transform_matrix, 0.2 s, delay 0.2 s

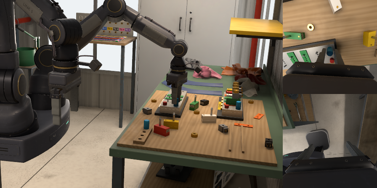R 296 -315 204, 0 0 -100, -8 -100 0, 110. L 574 319 80, 0 0 -100, -35 -94 0, 29. Base. Camera 626 -1330 562, -12 96 -27, 99 13 4
right matrix: 0.996 -0.084 0.001 0.296 -0.084 -0.996 0.003 -0.315 0.001 -0.003 -1.000 0.204; gripper: 0.110
left matrix: 0.938 -0.346 0.001 0.574 -0.346 -0.938 -0.004 0.319 0.002 0.003 -1.000 0.080; gripper: 0.029
base: 0.000 0.000 0.000

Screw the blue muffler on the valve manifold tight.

right matrix: 0.996 -0.084 0.001 0.296 -0.084 -0.996 0.004 -0.316 0.001 -0.004 -1.000 0.204
left matrix: 0.992 -0.124 -0.002 0.573 -0.124 -0.992 0.000 0.319 -0.002 0.001 -1.000 0.081; gripper: 0.013
